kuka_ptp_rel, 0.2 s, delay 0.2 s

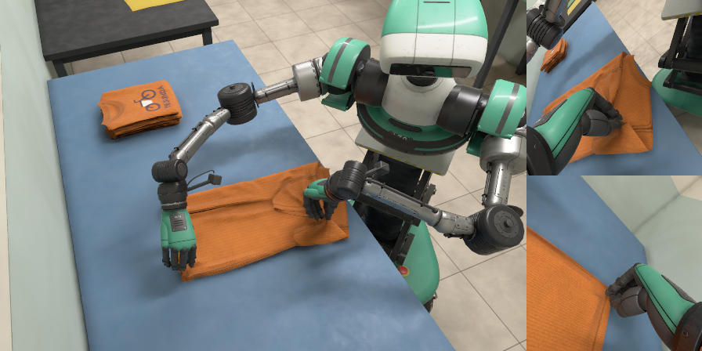R joints 86 50 -58 65 95 -61 -45, 707 -317 836, 17 0 -99, 67 73 12, 0, tips 13 44 121, 24 52 126, 2 52 127, -13 52 121, -28 54 110. L joints 89 15 -68 97 95 -87 -42, 420 -88 850, 8 11 -99, 52 85 13, 0, tips 15 -41 125, 22 -52 126, 4 -49 126, -12 -47 122, -28 -49 109. Torso joints 131. Base. Camera 1113 131 1753, -59 -34 -73, -50 87 0

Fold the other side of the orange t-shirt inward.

R: PTP_REL {A1 1.52, A2 -2.09, A3 -0.71, A4 -2.84, A5 -0.73, A6 -2.36, A7 0.30}
R: GRIP(29.0)
R: SET_thumb({thumb_x 1.0, thumb_y -0.4, thumb_z 0.6})
R: SET_index({index_x -0.7, index_y 1.9, index_z -0.3})
R: SET_middle({middle_x 0.7, middle_y 1.5, middle_z -0.6})
R: SET_ring({ring_x -0.4, ring_y 3.4, ring_z 0.6})
R: SET_little({little_x 0.2, little_y 2.9, little_z 0.0})
